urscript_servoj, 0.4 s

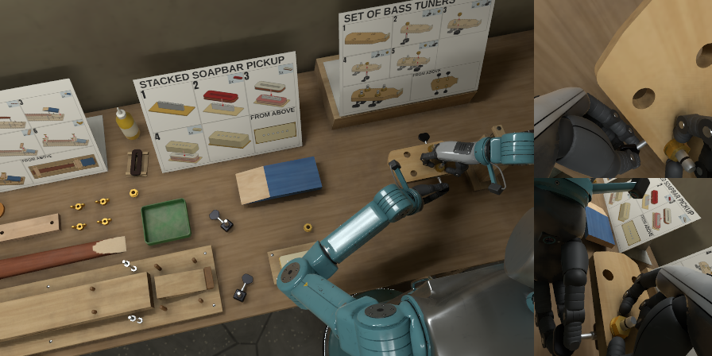R joints 82 46 -88 123 59 -55 33, 421 -80 151, 1 2 -100, 64 77 2, 16, tips 16 25 106, 23 68 108, 7 44 70. L joints 34 23 -54 119 51 -67 168, 372 -77 132, 18 -98 -10, 3 -9 100, 0, tips 15 -39 124, 24 -54 125, 6 -54 125. Torso joints 358. Base. Camera 56 447 1273, 36 -7 -93, -20 -98 0
servoj([1.4360, 0.8070, -1.5430, 2.1535, 1.0271, -0.9619, 0.5823]) # right
rq_move(212) # right
set_thumb([0.016, 0.025, 0.106]) # right
set_index([0.023, 0.068, 0.108]) # right
set_middle([0.007, 0.044, 0.070]) # right
servoj([0.5894, 0.3986, -0.9454, 2.0847, 0.8838, -1.1749, 2.9259]) # left
rq_move(255) # left
set_thumb([0.015, -0.039, 0.124]) # left
set_index([0.024, -0.054, 0.125]) # left
set_middle([0.006, -0.054, 0.125]) # left
set_torso([0.358])
set_base([0.000, 0.000, 0.0000])

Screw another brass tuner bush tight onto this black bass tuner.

servoj([1.4664, 0.7587, -1.5329, 1.8810, 1.7179, -0.9181, -0.5038]) # right
rq_move(240) # right
set_thumb([0.018, 0.034, 0.104]) # right
set_index([0.019, 0.061, 0.105]) # right
set_middle([0.007, 0.043, 0.070]) # right
servoj([0.5896, 0.3989, -0.9453, 2.0856, 0.8826, -1.1751, 2.9261]) # left
set_thumb([0.015, -0.053, 0.119]) # left
set_index([0.022, -0.045, 0.121]) # left
set_middle([0.006, -0.048, 0.122]) # left
set_base([0.000, 0.000, -0.0002])
